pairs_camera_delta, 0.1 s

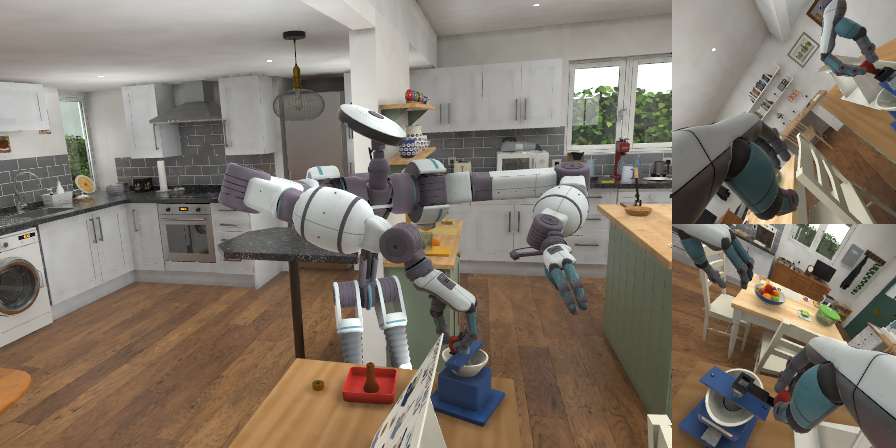R 265 259 1095, 6 95 31, 83 13 -54, 12, tips 22 41 153, 34 74 154, 9 72 154. L 578 197 1177, 22 90 -37, 31 29 90, 45, tips 22 -25 153, 34 -91 154, 9 -91 155. Base. Camera 691, -5 -98 -20

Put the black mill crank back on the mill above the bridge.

R: position x=+0 y=+7 z=+1 rotation rx=+0.0 ry=+0.0 rz=-0.1 grip=-12 thumb thumb_x=+1 thumb_y=+14 thumb_z=-4 index index_x=-1 index_y=-7 index_z=-2 middle middle_x=+0 middle_y=-7 middle_z=-3 | L: position x=+0 y=-1 z=+0 grip=+1 thumb thumb_x=+0 thumb_y=+0 thumb_z=+0 index index_x=+0 index_y=+0 index_z=+0 middle middle_x=+0 middle_y=+0 middle_z=+0 | base forward=+0 left=+0 turn_left=+0.0
